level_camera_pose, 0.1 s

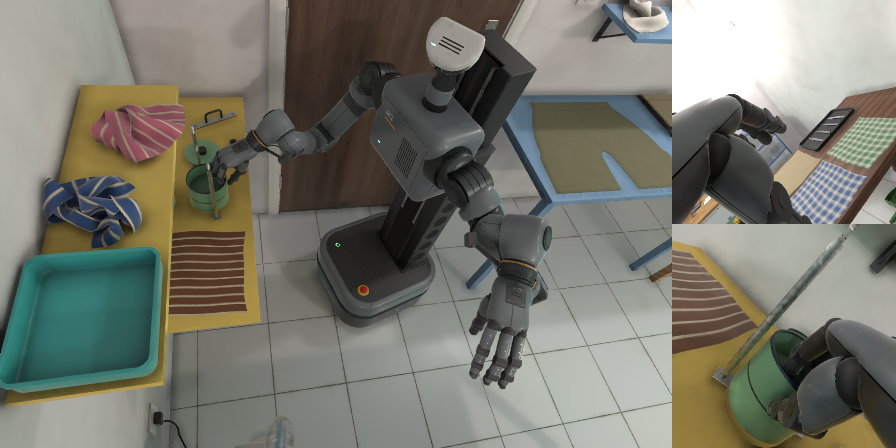R -184 944 766, -26 96 -11, -85 -28 -44, 3, tips 17 39 123, 25 61 124, 6 55 125, -14 59 121. L 348 682 223, -16 86 -48, 27 50 82, 96, tips 17 13 122, 29 -106 123, 6 -107 125, -18 -107 121. Base. Camera 1026, 11 82 56, 99 -14 0
R454736442474596489415472456003t500500500i500500500m500500500r500500500 L587671306484586452527550582096t500500500i500500500m500500500r500500500 B500500500

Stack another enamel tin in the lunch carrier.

R454736441474596489415472456013t500493500i501506500m500507500r500505500
